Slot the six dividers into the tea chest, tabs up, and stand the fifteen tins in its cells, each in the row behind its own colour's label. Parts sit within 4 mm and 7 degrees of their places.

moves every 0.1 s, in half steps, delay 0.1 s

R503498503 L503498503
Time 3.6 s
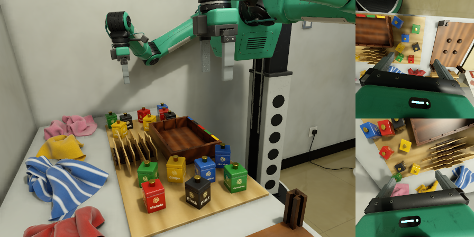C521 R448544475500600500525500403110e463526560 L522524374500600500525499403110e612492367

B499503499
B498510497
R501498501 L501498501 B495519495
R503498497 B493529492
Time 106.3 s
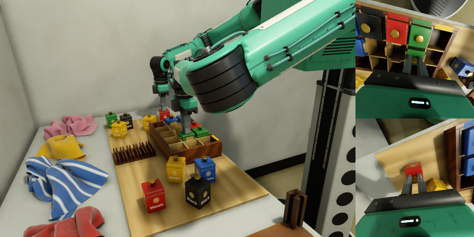C521 R480589509500600500521500402015e541517579 L504586435500600499539499408027e521520345

R503470499
R501440498
R502414497
R506402487 L504494498
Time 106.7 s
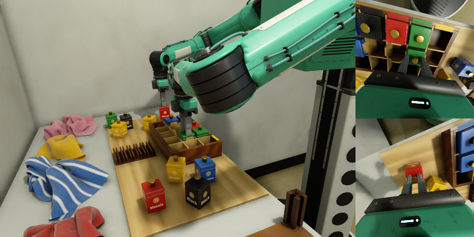C521 R480578509500600500521500402015e541514580 L504586435500600499539499408032e521521345

R513414465500498500500e478474493 L503478495
R519438441500494500500 L504464490
R529466414500492500500 L508470469
R532486397500492500500 L516486446500502500500
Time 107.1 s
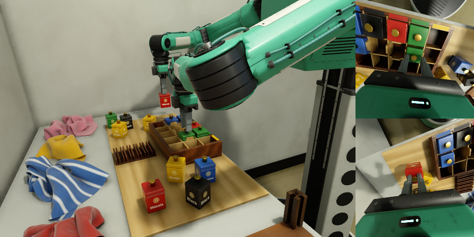C521 R484565498500600500525500403015e535511576 L505581432500600499539499408032e522518342

R537496391500492500500 L521496419e531486425
R538498389500492500500 L527498399500504500500e545482408
R538498389500492500500 L529498391500504500500e555482402
R537498391500492500500 L531500392501504498500e562480402
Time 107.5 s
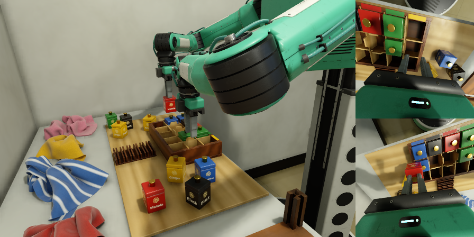C521 R491565475500600500530500405015e524517562 L510581413499600499536500407032e531515323

R535498397498492499500 L527500401501504498500e563478412
R534498403497494501500 L524500411500504500500e561480427
R529500417499494502500 L519502429e551482442
R523502434 L516504446500502500500
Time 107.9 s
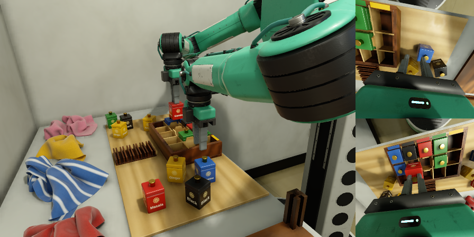C521 R498565455499600500535500406015e516522546 L515581394500600500534500406032e544510307

R516504453500496500500 L510506466
R512508470 L507508481
R507508485 L503506492
R505506496 L501504498
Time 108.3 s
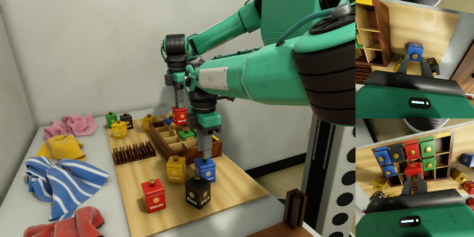C521 R500566447500600500537500407015e513523540 L516583388500600500533501406032e548510303

hold
R502498501
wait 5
R502498504 L502498504
L501498506
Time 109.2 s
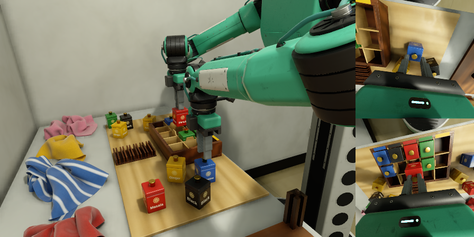C521 R500567447499600500537500407015e513524539 L516583388500600500533500406032e548510303

hold
hold
hold
R502508501 L502508501
R502520501 L502520501
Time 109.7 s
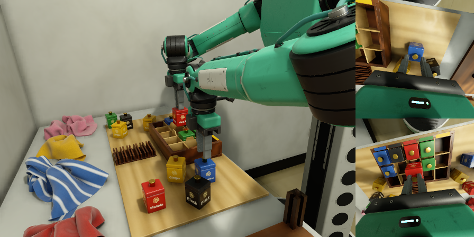C521 R500567447499600500537500407015e513524539 L516584389500600500533500406032e548510304

R501534503e505508503 L502522501
R502542504 L502518501
R503546502 L502514501
R503546502 L502508501500500500468
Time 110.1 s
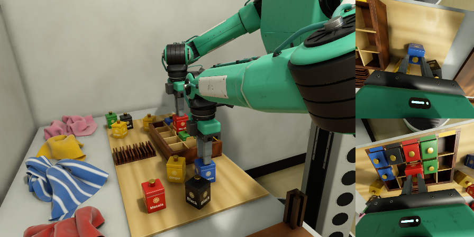C521 R501576448500600500537500407015e515527540 L516589389500600500533500406032e548513304

R502546501 L502502501
R502542501
R502530501
R502520501500500500517
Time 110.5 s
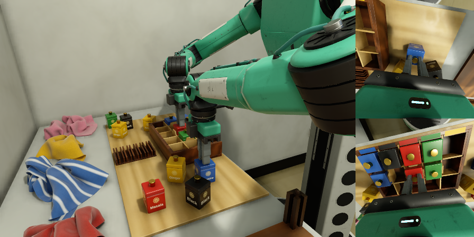C521 R500585448500600500537500407015e517531540 L516589389500600500533500406015e548513305

R502510501
L502494501
L502470501
L501442503
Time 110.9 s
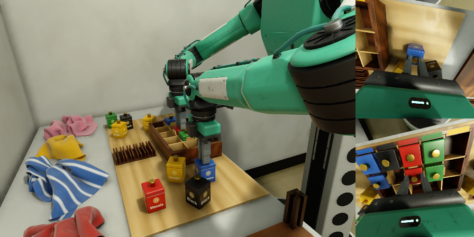C521 R500586448500600500537500407032e518531540 L516588389500600500533500406015e548513304

L500416504
R502496501 L498404511e483458501
R501480503 L486416529e463462521
R496464507 L474440555498500499500
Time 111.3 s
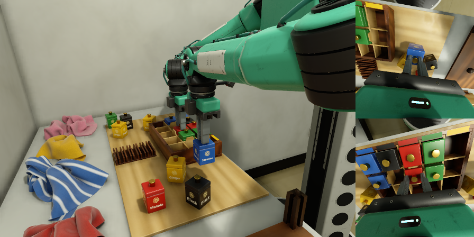C521 R500585448500600500537500407032e517531540 L514569392500600501533501406015e544504304

R478470519 L463468581
R459486535500498500500 L455486597499498502500
R433494552500496500500 L452496602
R420496563500496500500 L452498602e433506597
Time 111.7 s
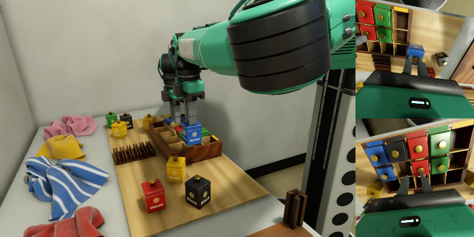C521 R492581454500600500538500408032e517527544 L505565410500600499534499406015e529506321

R414498568500496500500 L452498602e439502599
R413498570500494500500 L452498602500498500500e446506603
R414498568 L453498600e454506601
R414498568499496502500 L453498600501498503500e460502603
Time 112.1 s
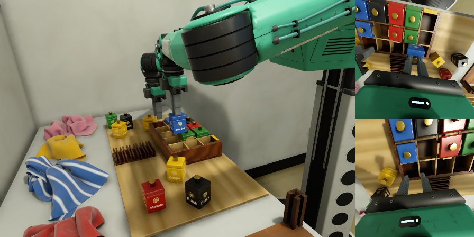C521 R473581469500600500541500409032e518522550 L494565432501600499535499406015e517506343

R412498567499496502500 L453498600e467500604
R411496569502494501500 L453498600
R415498567502494501500 L453496596502498501500
R417498563 L456498588
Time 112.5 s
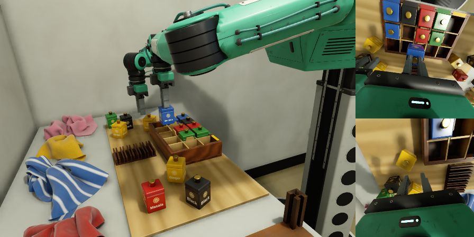C521 R454581483500600500545500411032e517518552 L484565453501600499536499407015e511506365

R423498558499496502500 L463500573
R436498549e483484482 L471502560
R453500536502498501500 L481504540501500503500
R465502525 L488506526
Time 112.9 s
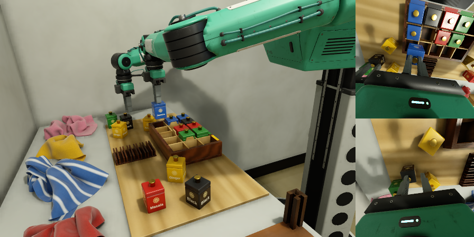C521 R439581494500600499547499412032e514515549 L477566467500600499537499407015e510506380

R481506514502498501500 L494506510
R491504506 L499504502
R499504502 L503502499
hold
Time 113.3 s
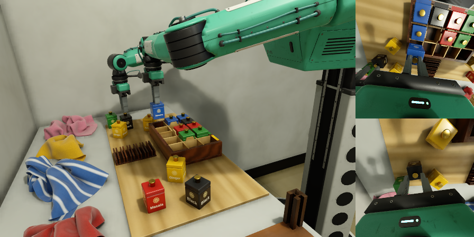C521 R436583496500600500548500412032e514515548 L476567469500600499537500407015e510507382

hold
R502498497
hold
hold
R503498499
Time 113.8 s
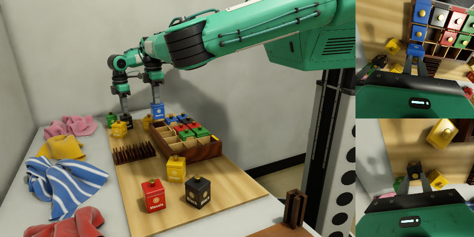C521 R436583496500600500547500412032e514515548 L476567469500600499537500407015e510507382

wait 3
R502496497 L503498495
R503496495
L503498495
L502496497
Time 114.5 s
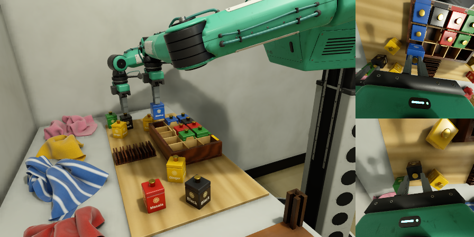C521 R436583496500600500547500412032e514515547 L476567468500600499537500407015e510507382

hold
hold
R501508498 L504508498
R500520496 L504520498e501506506
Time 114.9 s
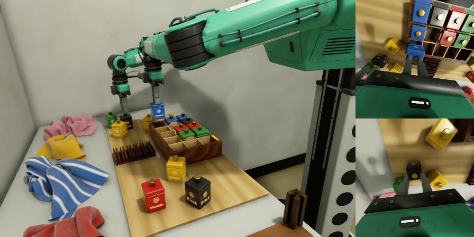C521 R436584496500600500547500412032e514516547 L476568468500600499537500407015e510507382

R500524496 L504534498e503512507
R500518496 L501540498
R501512498 L504546498
R503506499500500500468 L504544498
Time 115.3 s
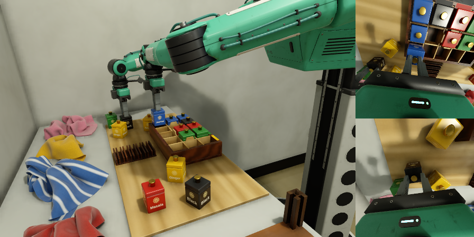C521 R435588495500600500547500412032e514517546 L476575468500600499537499407015e511509382

R503502499 L503544499
L501540498
L501530498
L501518498500500500517
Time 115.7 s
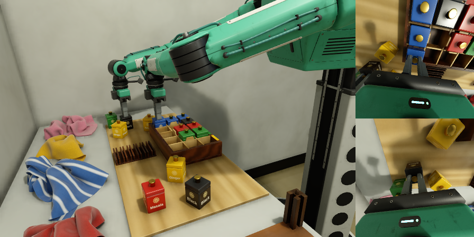C521 R435588495500600500547500412015e514518545 L476585468500600499536499407015e513516384

R503500499 L501510498
R503494499
R503470499
R501440498
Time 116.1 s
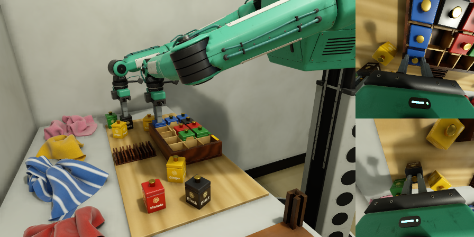C521 R436587495500600500548500412015e514517546 L476587468500600499536499407032e513516384

R502412497
R506402494 L502494497
R514414490e494462513 L503476495
R527438484500502500500 L504462490500502500500
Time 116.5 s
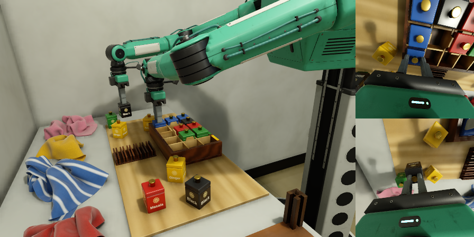C521 R437569495500600500547500412015e513510550 L476585468500600499537499407032e513516384

R539464475 L509470470500508500500e493482470
R551484468500502500500 L517486447500512500500e497486441
R567496458500504500500 L522494417500518500500
R580498449500504500500 L527498398501522498500
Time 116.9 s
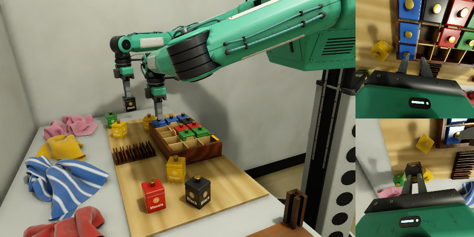C521 R447564489499600500546500411015e515509554 L479581458500600499528499404032e512513372

R591496447501504498500 L529498388501524498500
R596496443501506498500 L529500388500524500500e521494393
R599498442498506499500 L531500389500526500500e525484395
R600500440498504499500 L531500389500526500500
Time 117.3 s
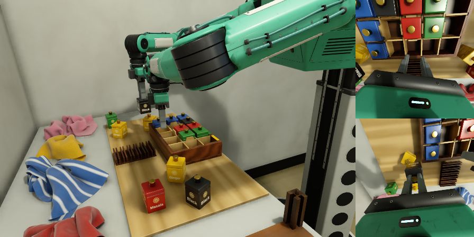C521 R466564477499600500542500409015e517512556 L485581434499600500511500401032e517511348

R599498442500504500500 L529498388499524497500
R596498443501506498500 L528498390499524497500
R586500448e493514481 L527498391500524500500
R574500455498504499500 L528500397500524500500
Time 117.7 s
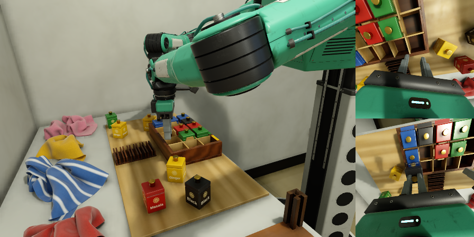C521 R484564467499600500539500408015e518516555 L490581414500600500495500400032e523509332

R556502467 L525500409498520499500e545482429
R541506476500502500500 L521500426498516499500e538480444
R526508486 L514502445500512500500
R513506494 L510506462500508500500
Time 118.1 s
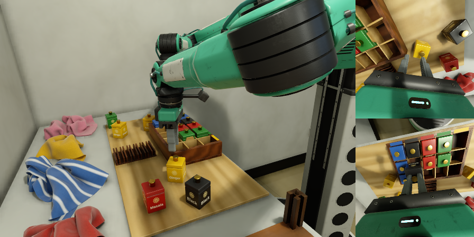C521 R495566460499600500537500407015e517519551 L495581395500600500480500402032e535505314

R506504499 L507508478500504500500
L505508492
R502500501
L502502501
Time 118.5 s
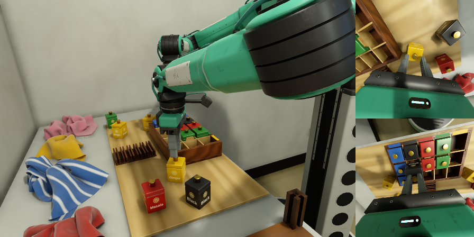C521 R496567460499600500538500407015e517519551 L496583392500600500478500402032e537505312

hold
hold
L500498500500502500500
hold
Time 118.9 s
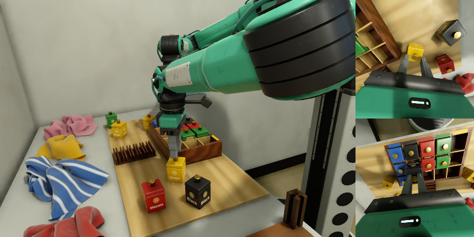C521 R496567460499600500538500407015e517519551 L496583392500600500478500402032e537505312

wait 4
R501500503 L503498502
L502498504
hold
hold
